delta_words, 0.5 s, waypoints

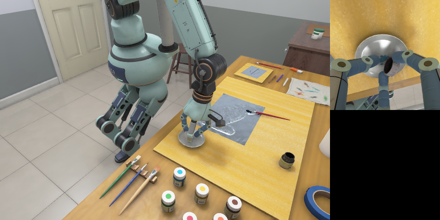R 101 506 539, -12 99 -1, -98 -12 -15, 28, tips 0 -19 145, 22 9 146, -22 9 146. Camera 1221, 1 60 80, 100 -2 0

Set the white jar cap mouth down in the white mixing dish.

R right 9 down 4 tipnear 3 tipleft 14 close 15t500500500i492499498m508499497
